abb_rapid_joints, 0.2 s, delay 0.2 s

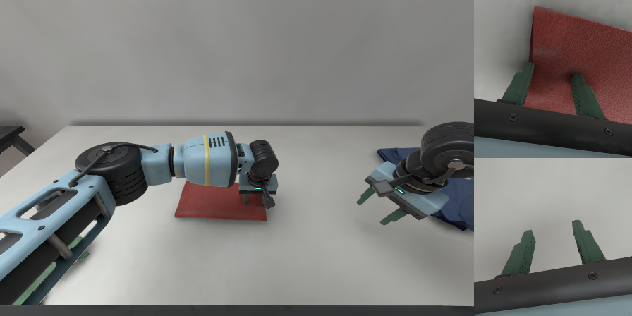R joints 120 76 -95 128 -90 88 -69, 385 -347 934, 0 1 -100, 86 51 1, 50. L joints 105 1 -96 79 80 -81 78, 479 -62 818, 1 -1 -100, 2 100 -1, 50. Torso joints 412. Base. Head 0 46. Camera 191 0 1319, 70 0 -72, 0 -100 0
T_ROB_R: MoveAbsJ [120.0,76.5,-94.6,127.7,-89.8,88.3,-69.3], vmax, fine, tool0;
T_ROB_R: g_MoveTo 50.3;
T_ROB_L: MoveAbsJ [105.0,1.4,-96.1,78.7,79.8,-81.2,77.7], vmax, fine, tool0;
T_ROB_L: g_MoveTo 50.2;
Set_torso [411.5];
Set_base [0.0,0.0,0.0];
Set_head [0.1,45.7];

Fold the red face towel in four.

T_ROB_R: MoveAbsJ [120.0,76.4,-94.6,127.6,-89.7,88.4,-69.3], vmax, fine, tool0;
T_ROB_L: MoveAbsJ [104.7,2.1,-96.2,78.9,80.0,-81.2,77.2], vmax, fine, tool0;
T_ROB_L: g_MoveTo 40.2;
Set_base [0.1,0.0,0.0];
Set_head [0.1,45.8];
